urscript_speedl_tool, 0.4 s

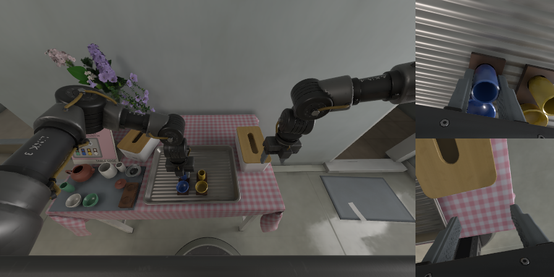R 257 517 323, 0 100 0, 100 0 4, 68. L -111 637 318, 0 100 0, 100 0 0, 31. Base. Head 0 50. Camera 678, 0 77 64, 100 0 0

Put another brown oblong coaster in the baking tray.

speedl(in_tool([0.000, 0.000, 0.000, 0.00, 0.00, 0.00]), a=5) # right
rq_move(97) # right
speedl(in_tool([0.000, 0.000, 0.001, 0.00, 0.00, 0.00]), a=5) # left
rq_move(94) # left
set_base([0.000, 0.000, 0.000])
set_head([0.00, 0.00])
